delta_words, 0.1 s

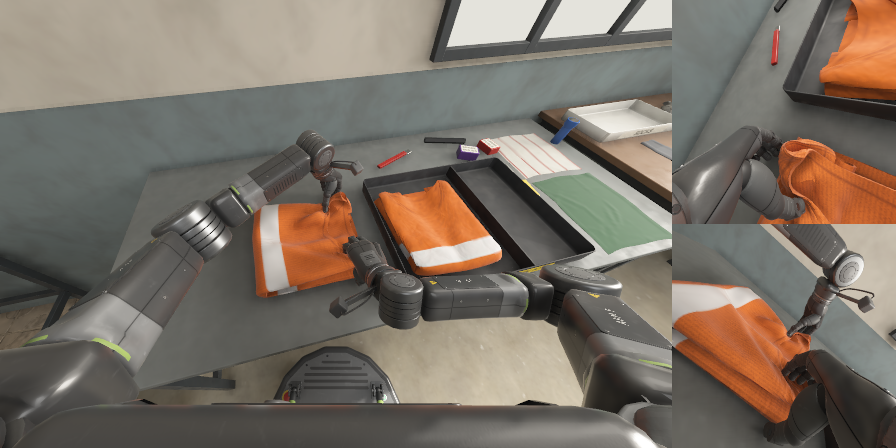R 44 534 267, -9 96 27, -30 -28 91, 70, tips 15 5 124, 21 89 125, 4 89 125, -12 90 122, -28 90 109. L -18 529 487, -10 96 -26, -36 -28 -89, 70, tips 15 -4 125, 21 -89 125, 4 -89 125, -13 -90 122, -28 -91 108. Base. Head 0 50. Camera 562, 0 80 60, 100 0 0

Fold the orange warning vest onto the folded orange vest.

R down 2 away 1 tipaway 0 open 1t500500500i500500500m500500500r500500500l500500500 L down 2 tipaway 0 close 1t500500500i500500500m500500500r500500500l501501501 B500500500
